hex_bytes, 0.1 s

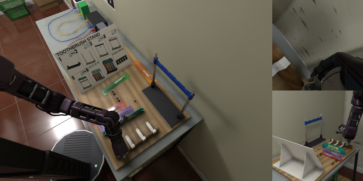R -103 796 127, -20 96 -18, 56 -4 -83, 10, tips 13 28 104, 21 51 105, 5 52 105, -8 35 48, -18 35 43. Base. Camera 893, -3 86 51, 100 4 0

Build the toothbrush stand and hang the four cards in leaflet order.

88380A7217BC85D787FFF8008008008008008008008008007F480C7F67FA8177EB800800800
